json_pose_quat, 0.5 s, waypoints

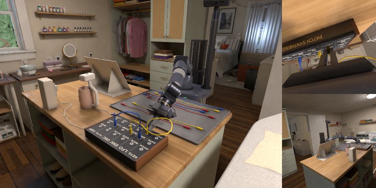R 866 274 68, 82 -1 -57, 2 100 1, 11. Base. Camera 1377 697 470, -69 -63 -34, -67 74 -1
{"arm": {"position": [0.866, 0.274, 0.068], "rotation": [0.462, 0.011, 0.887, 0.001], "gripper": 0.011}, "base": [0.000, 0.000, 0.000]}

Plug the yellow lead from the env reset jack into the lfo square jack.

{"arm": {"position": [0.866, 0.274, 0.067], "rotation": [0.460, 0.012, 0.888, 0.001], "gripper": 0.021}}
